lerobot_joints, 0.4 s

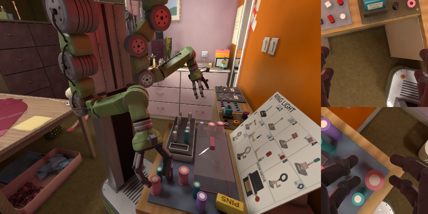R joints -10 -16 -7 135 13 -100 152, 420 -218 96, 50 -23 -84, -41 -91 0, 45, tips 18 -31 147, 18 31 147, -18 30 146, -18 -31 147. L joints 65 -47 46 118 61 -122 84, 265 410 151, 40 12 -91, 21 -98 -4, 126, tips 18 74 147, 18 -74 147, -18 -74 147, -18 74 147. Torso joints 753. Base. Camera 641 -443 495, -58 68 -45, 77 64 -3
{"right_j1.pos": -9.6, "right_j2.pos": -16.0, "right_j3.pos": -7.1, "right_j4.pos": 134.6, "right_j5.pos": 13.2, "right_j6.pos": -100.5, "right_j7.pos": 152.4, "right_grip.pos": 36, "right_thumb_x.pos": 18.4, "right_thumb_y.pos": -30.8, "right_thumb_z.pos": 146.7, "right_index_x.pos": 18.4, "right_index_y.pos": 30.6, "right_index_z.pos": 146.8, "right_middle_x.pos": -18.4, "right_middle_y.pos": 30.4, "right_middle_z.pos": 146.4, "right_ring_x.pos": -18.4, "right_ring_y.pos": -30.6, "right_ring_z.pos": 146.7, "left_j1.pos": 65.5, "left_j2.pos": -46.9, "left_j3.pos": 45.7, "left_j4.pos": 117.5, "left_j5.pos": 61.0, "left_j6.pos": -122.4, "left_j7.pos": 84.4, "left_grip.pos": 100, "left_thumb_x.pos": 18.4, "left_thumb_y.pos": 74.0, "left_thumb_z.pos": 146.6, "left_index_x.pos": 18.4, "left_index_y.pos": -74.1, "left_index_z.pos": 146.5, "left_middle_x.pos": -18.4, "left_middle_y.pos": -74.1, "left_middle_z.pos": 146.5, "left_ring_x.pos": -18.4, "left_ring_y.pos": 74.1, "left_ring_z.pos": 146.5, "t1.pos": 753.3, "forward.pos": 0.0, "left.pos": 0.0, "turn_left.pos": 0.0}

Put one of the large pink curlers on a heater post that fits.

{"right_j1.pos": -9.4, "right_j2.pos": -16.5, "right_j3.pos": -8.6, "right_j4.pos": 131.9, "right_j5.pos": 10.4, "right_j6.pos": -93.9, "right_j7.pos": 150.7, "right_grip.pos": 36, "right_thumb_x.pos": 18.4, "right_thumb_y.pos": -30.9, "right_thumb_z.pos": 146.6, "right_index_x.pos": 18.4, "right_index_y.pos": 30.7, "right_index_z.pos": 146.7, "right_middle_x.pos": -18.4, "right_middle_y.pos": 30.5, "right_middle_z.pos": 146.3, "right_ring_x.pos": -18.4, "right_ring_y.pos": -30.7, "right_ring_z.pos": 146.6, "left_j1.pos": 65.5, "left_j2.pos": -46.9, "left_j3.pos": 45.7, "left_j4.pos": 117.5, "left_j5.pos": 61.0, "left_j6.pos": -122.4, "left_j7.pos": 84.4, "left_grip.pos": 100, "left_thumb_x.pos": 18.4, "left_thumb_y.pos": 74.0, "left_thumb_z.pos": 146.6, "left_index_x.pos": 18.4, "left_index_y.pos": -74.1, "left_index_z.pos": 146.5, "left_middle_x.pos": -18.4, "left_middle_y.pos": -74.1, "left_middle_z.pos": 146.5, "left_ring_x.pos": -18.4, "left_ring_y.pos": 74.1, "left_ring_z.pos": 146.5, "t1.pos": 753.4, "forward.pos": -0.1, "left.pos": -0.2, "turn_left.pos": 0.0}
